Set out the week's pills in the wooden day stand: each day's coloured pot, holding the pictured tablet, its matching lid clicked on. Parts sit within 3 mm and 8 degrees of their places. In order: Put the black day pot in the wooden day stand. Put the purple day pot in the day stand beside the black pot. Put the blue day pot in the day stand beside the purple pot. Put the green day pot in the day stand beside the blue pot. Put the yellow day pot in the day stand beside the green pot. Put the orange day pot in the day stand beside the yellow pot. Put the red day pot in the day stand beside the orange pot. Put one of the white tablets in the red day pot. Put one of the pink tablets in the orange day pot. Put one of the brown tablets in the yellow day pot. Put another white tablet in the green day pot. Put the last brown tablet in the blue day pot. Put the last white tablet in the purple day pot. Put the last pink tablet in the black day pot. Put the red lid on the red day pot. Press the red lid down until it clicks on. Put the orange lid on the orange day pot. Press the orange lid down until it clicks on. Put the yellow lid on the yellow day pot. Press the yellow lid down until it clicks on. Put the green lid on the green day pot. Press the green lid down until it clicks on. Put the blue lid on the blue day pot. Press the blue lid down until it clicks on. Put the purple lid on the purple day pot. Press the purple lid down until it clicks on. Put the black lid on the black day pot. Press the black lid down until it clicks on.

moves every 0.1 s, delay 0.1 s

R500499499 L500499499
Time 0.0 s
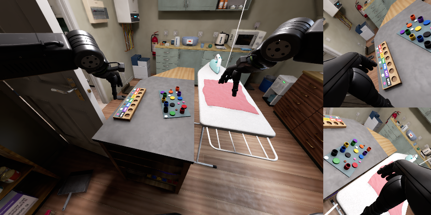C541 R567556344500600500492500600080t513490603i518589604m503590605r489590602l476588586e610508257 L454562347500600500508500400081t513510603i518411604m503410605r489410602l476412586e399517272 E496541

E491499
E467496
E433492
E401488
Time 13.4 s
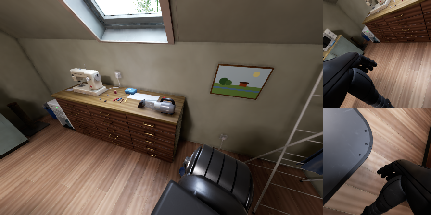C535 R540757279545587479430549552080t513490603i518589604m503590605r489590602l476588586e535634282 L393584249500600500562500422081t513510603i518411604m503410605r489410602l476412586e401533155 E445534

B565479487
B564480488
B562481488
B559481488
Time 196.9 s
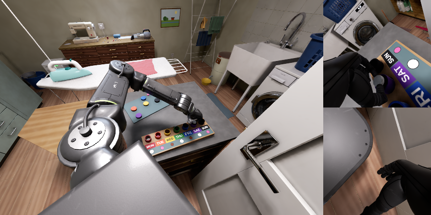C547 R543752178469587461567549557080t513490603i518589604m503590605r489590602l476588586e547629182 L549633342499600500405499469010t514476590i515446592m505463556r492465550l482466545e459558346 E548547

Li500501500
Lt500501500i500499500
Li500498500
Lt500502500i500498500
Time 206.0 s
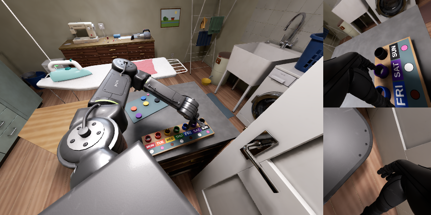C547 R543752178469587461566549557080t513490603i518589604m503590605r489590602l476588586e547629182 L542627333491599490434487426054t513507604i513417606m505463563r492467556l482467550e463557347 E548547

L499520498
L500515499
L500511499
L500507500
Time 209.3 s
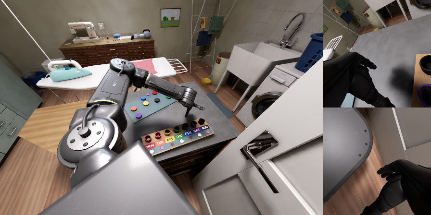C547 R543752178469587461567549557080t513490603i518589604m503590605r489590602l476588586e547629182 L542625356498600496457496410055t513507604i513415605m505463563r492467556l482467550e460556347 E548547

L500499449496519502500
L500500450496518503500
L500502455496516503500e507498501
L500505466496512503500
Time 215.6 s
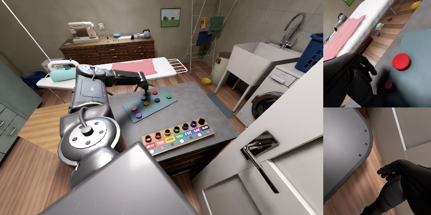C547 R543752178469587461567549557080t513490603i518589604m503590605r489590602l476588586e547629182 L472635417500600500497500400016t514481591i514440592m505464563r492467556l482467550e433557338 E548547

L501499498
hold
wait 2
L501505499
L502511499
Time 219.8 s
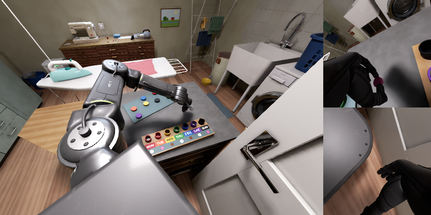C547 R543752178469587461567549557080t513490603i518589604m503590605r489590602l476588586e547629182 L544628360500600500431500428008t515476591i515449592m505463556r492467551l483467546e457556346 E548547

L546499462500511500500
L539499467500508499500
L530499474500506499500e530501500
L520499482
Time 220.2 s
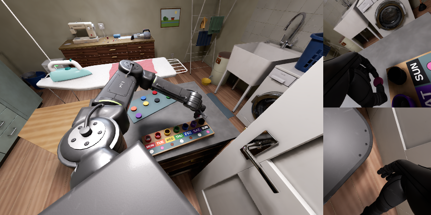C547 R543752178469587461566549557080t513490603i518589604m503590605r489590602l476588586e547629182 L558628349500600500423500436008t515476591i515449592m505463556r492467551l483467546e470558347 E548547

L512499489500503500500
hold
hold
hold
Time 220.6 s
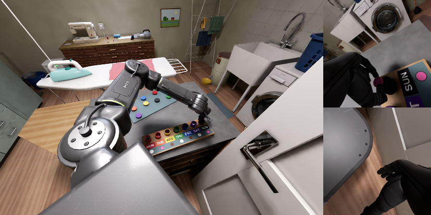C547 R543752178469587461567549557080t513490603i518589604m503590605r489590602l476588586e547629182 L562628346500600500421500438008t515476591i515449592m505463556r492467551l483467546e474558347 E548547

hold
hold
hold
L499500500
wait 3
L500505500
L501510500
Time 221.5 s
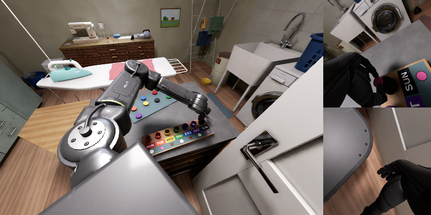C547 R543752178469587461566549557080t513490603i518589604m503590605r489590602l476588586e547629182 L562629346500600500421500438008t515476591i515449592m505463556r492467551l483467546e474558347 E548547

L501513499
L501511499
L501507499
L500504499i500503499r500499499l500499500
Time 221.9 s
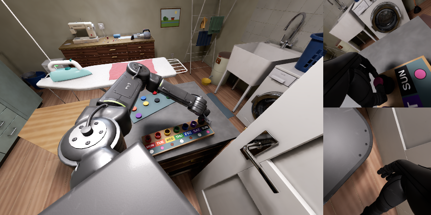C547 R543752178469587461566549557080t513490603i518589604m503590605r489590602l476588586e547629182 L562633347500600500421500438008t515476591i515449592m505463556r492467551l483467546e475560347 E548547

Lt500499500i500501500l500499500
L499501499t500501500i500499500r500501500l500501500
Lt500502500r500501501l500501500
Lt500502500i500498500
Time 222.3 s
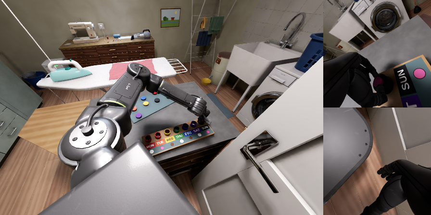C547 R543752178469587461567549557080t513490603i518589604m503590605r489590602l476588586e547629182 L562633347500600500421500438009t514477591i515448592m505463556r492467551l482467546e475560347 E548547

Lt500503500i500497500
Lt500504500i500495500
hold
Lt499502500i499496501
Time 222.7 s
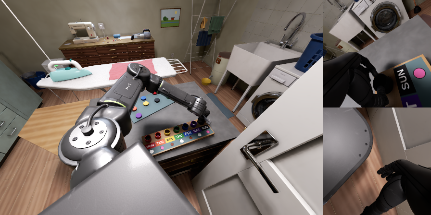C547 R543752178469587461566549557080t513490603i518589604m503590605r489590602l476588586e547629182 L562633347500600500421500438015t514481591i515444592m505463556r492467551l482467546e475561347 E548547

hold
hold
Lt500499500
Lt501498500
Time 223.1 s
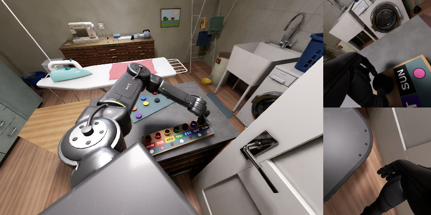C547 R543752178469587461566549557080t513490603i518589604m503590605r489590602l476588586e547629182 L562633347500600500421500438016t514481591i515443592m505463556r492467551l482467546e475560347 E548547

hold
hold
Lt500498500
Lt500499500i500498501
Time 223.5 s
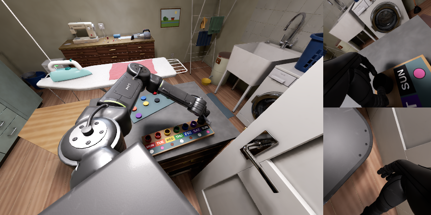C547 R543752178469587461566549557080t513490603i518589604m503590605r489590602l476588586e547629182 L562633347500600500421500438015t514480591i515442592m505463556r492467551l482467546e475560347 E548547

L500498500t499505500i499491500m500500503r500500501l500500501
L500494500t498511500i498486499m500500504r500499503l500500502
L501488505t497509500i498486499m500500505l500500503
L503482512t499505499i499496499r500499503l500500503
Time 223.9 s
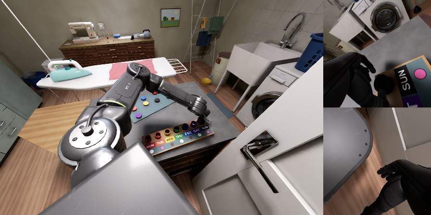C547 R543752178469587461566549557080t513490603i518589604m503590605r489590602l476588586e547629182 L562632347500600500421500438030t512489591i513429591m505463560r492466553l482467548e474560347 E548547

L506482524i500502500
L509485535m500500501e505489500
L510491540
L510495538i500501500
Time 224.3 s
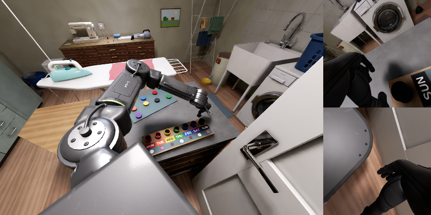C547 R543752178469587461567549557080t513490603i518589604m503590605r489590602l476588586e547629182 L565627358499600500421499438030t513489591i513431591m505463562r492466555l482467549e476556347 E548547

L508498530
L505498521
L503499512
hold
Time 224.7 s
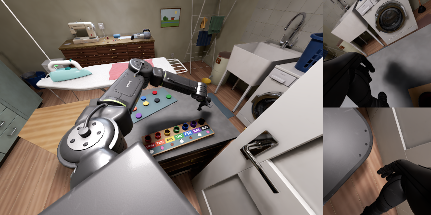C547 R542752178469587461566549557080t513490603i518589604m503590605r489590602l476588586e546629182 L567626366499600500421499438030t513489591i513432591m505463562r492466555l482467550e478556347 E548547

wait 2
L499499499t500501500
L499496498499500501500t502506505i500494506
L497494495t501510510i500489512
L494494487498500502500t500513513i500484512
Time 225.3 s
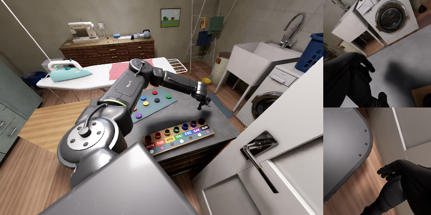C547 R543752178469587461566549557080t513490603i518589604m503590605r489590602l476588586e547629182 L567626367499600499421499438035t514493594i513428595m505463562r492466555l482467550e478556347 E548547

L489495478498500503500t498511509
L485497467498500503500t499507504e490494501
L480498460497500503500
L478499455497500503500t500501500
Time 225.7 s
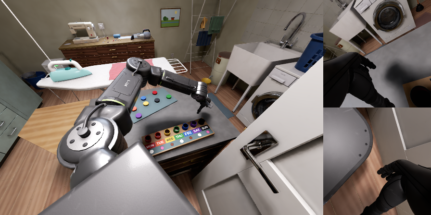C547 R543752178469587461566549557080t513490603i518589604m503590605r489590602l476588586e546629182 L563625359496600497421495438055t513506605i513414605m505463562r492466555l482467550e474554347 E548547

L478500454497500504500
L481501459497500504500
L484503466497500504500
L489504477497500503500
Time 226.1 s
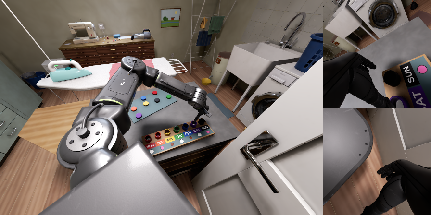C547 R543752178469587461566549557080t513490603i518589604m503590605r489590602l476588586e547629182 L556625344492600494422490438056t512507604i513414605m505463562r492466555l482467550e471555347 E548547

L493507485498500503500
L496513492498500502500e505502500
L498519496
L499520499
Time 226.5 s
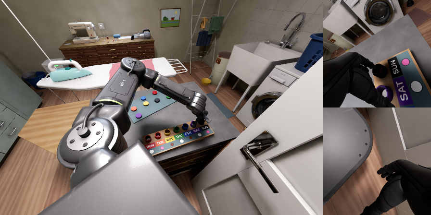C547 R543752178469587461566549557080t513490603i518589604m503590605r489590602l476588586e547629182 L554628339489599492422486439056t512507604i513414605m505463562r492466555l482467550e471556347 E548547

L499517499
L500513499
L500509499
L499505500
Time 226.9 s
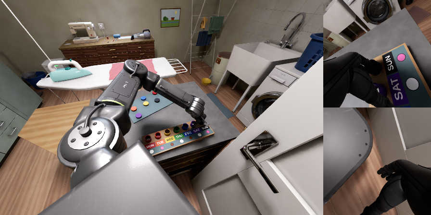C547 R543752178469587461567549557080t513490603i518589604m503590605r489590602l476588586e547629182 L554635339489599491422486439056t512507604i513414605m505463562r492466555l482467550e473558347 E548547

L498502499
L497501499
L497500499i500501500
L498497500
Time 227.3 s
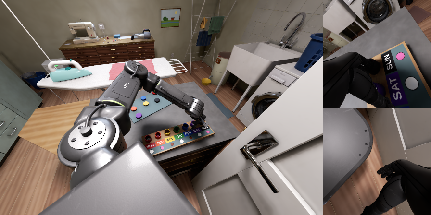C547 R543752178469587461567549557080t513490603i518589604m503590605r489590602l476588586e547629182 L553635339490599491422486439056t512507604i513413605m505463562r492466555l482467550e472559347 E548547

L498493500i500502501
L499487499
L499482499
L500478499i500499500
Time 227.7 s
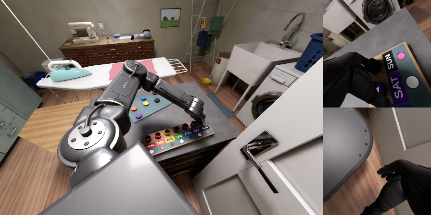C547 R543752178469587461566549557080t513490603i518589604m503590605r489590602l476588586e547629182 L553633339489599491422486439055t512507604i513415605m505463562r492466555l482467550e471557347 E548547

L500477500i500499500
L500483504501499499500
L502490510503497497500
L504495520504493496500e500497500
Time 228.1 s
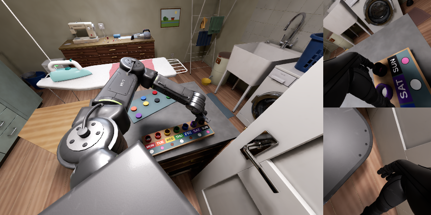C547 R543752178469587461566549557080t513490603i518589604m503590605r489590602l476588586e547629182 L553626340490599492423487438055t512507604i513414605m505463562r492466555l482467550e469555347 E548547

L506497531504489496500
L508498541504484496500
L509499547504481496500
L509499547505482496500
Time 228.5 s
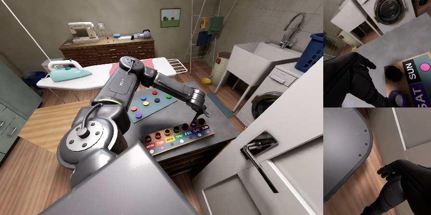C547 R543752178469587461566549557080t513490603i518589604m503590605r489590602l476588586e547629182 L556625351496600495432493427055t512507604i513414605m505463562r492466555l482467550e471555347 E548547

L508499542505484496500
L506499532504488498500
L504499522
L502499512
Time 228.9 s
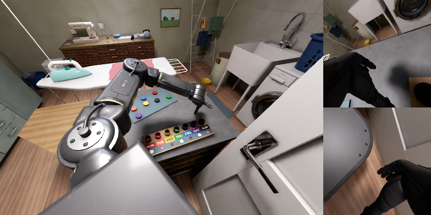C547 R543752178469587461567549557080t513490603i518589604m503590605r489590602l476588586e546629182 L559625366500600499446499416055t512507604i513414605m505463562r492466555l482467550e474556347 E548547

L500499505501498499500
L500499500
hold
hold
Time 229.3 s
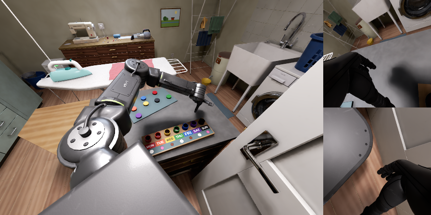C547 R543752178469587461567549557080t513490603i518589604m503590605r489590602l476588586e547629182 L559625368500600500448500415055t512507604i513414605m505463562r492466555l482467550e474557347 E548547

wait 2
Lm500500501
Lt500501500i502499500m499500510
Lt500502499i505498500m499492527
Lt500503499i506497499m499469539
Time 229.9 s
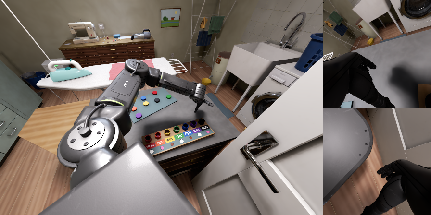C547 R543752178469587461567549557080t513490603i518589604m503590605r489590602l476588586e547629182 L559625368500600500448500415057t512508604i515413605m504463574r492466555l482467550e474557347 E548547

Lt500503499i505497499m501450531
Lm501461515
Lm501476502
Li501497499m500490500
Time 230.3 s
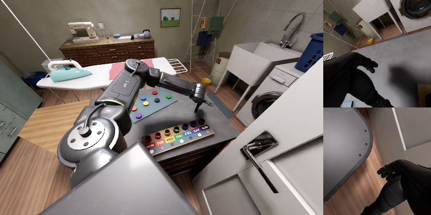C547 R543752178469587461567549557080t513490603i518589604m503590605r489590602l476588586e547629182 L559625368500600500448500415081t512510603i519414605m505416605r492466555l482467550e474557347 E548547

Lm500494500
hold
L498499500t500491501i500504500m500505499
L494499503t500485502i500510501m500511500e497496500
Re503500499 L488499508t500485501i500511500m500512500
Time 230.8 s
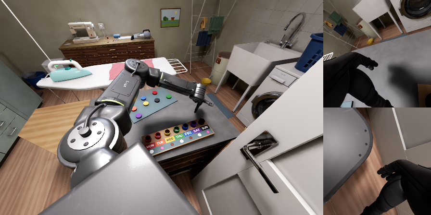C547 R543752178469587461567549557080t513490603i518589604m503590605r489590602l476588586e546629182 L559625368500600500448500415079t513506604i520416606m505414605r492466555l482467550e474556347 E548547

L478499516t500488500m500512500
L468499524t500497500i500507499m500510500
L457499532t500496500i500504500m500505500
L450499537t500498500i500505500m500503500
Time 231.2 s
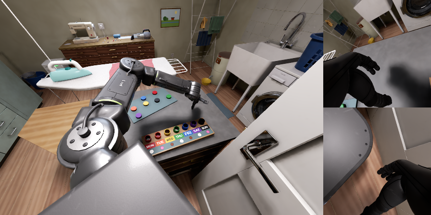C547 R542752178469587461566549557080t513490603i518589604m503590605r489590602l476588586e547629182 L550625374500600500448500415053t513494605i520427605m505428605r492466555l482467550e465555347 E548547

L446499540t500494500i500501500m500501500e460497495
L445499541t500501500e462496494
L444499542t500498500i500501500m500502500
L444499542t500501500m500501500
